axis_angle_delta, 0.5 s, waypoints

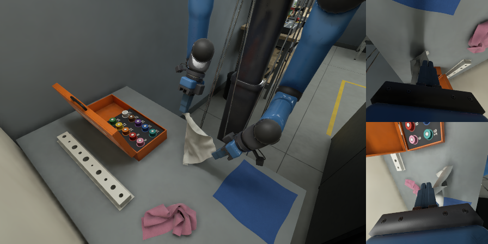R 344 -73 263, 39 -1 -92, -92 1 -39, 1. L 359 109 144, 15 -53 -83, 98 0 17, 2. Base. Camera 772 252 701, -58 -44 -69, -63 77 4

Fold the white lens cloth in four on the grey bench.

right position: -0.3 -1.5 -0.4; rotation: -0.13 0.99 0.01 0.5; gripper: 0.0
left position: -0.9 0.8 5.2; rotation: 0.91 -0.36 0.20 14.9; gripper: 0.0
base: 0.0 0.0 0.0
